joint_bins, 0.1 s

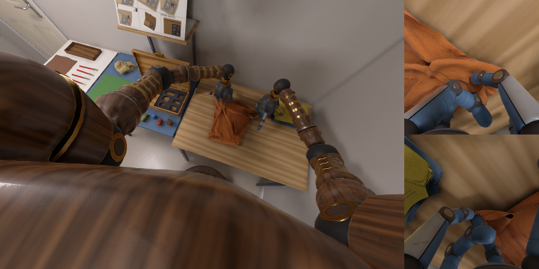R joints 40 45 -78 74 44 -89 -60, 717 -241 44, -4 0 -100, 0 100 0, 0, tips 0 -7 177, 140 0 161, 0 12 179, 26 0 113. L joints 21 60 -96 63 64 -72 -41, 747 76 35, 0 1 -100, 0 100 1, 28, tips 0 11 176, -26 0 114, 0 -36 178, -140 0 160. Torso joints 493. Base. Head 18 69. Camera 92 17 931, 34 12 -93, 31 -95 0

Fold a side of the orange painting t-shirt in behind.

128 128 128 127 128 128 127 0 128 128 128 128 128 128 128 128 128 128 128 128 129 129 128 130 128 127 129 44 128 128 128 128 128 128 128 127 128 128 128 128 128 128 128 128 128 128
